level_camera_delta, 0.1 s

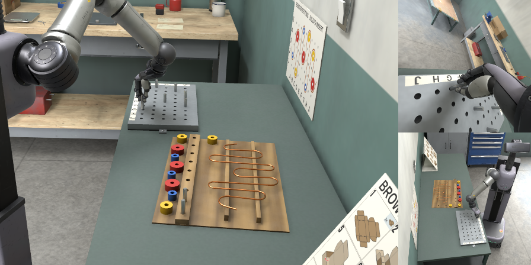R -163 626 1563, 0 100 0, -67 0 74, 2, tips 13 32 105, 20 48 105, 5 46 105, -8 35 50. Base. Camera 689, 2 43 90, 100 -4 0

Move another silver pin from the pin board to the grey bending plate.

R500506500500500500498t500506498i499497499m500497499r500500501 B500500500
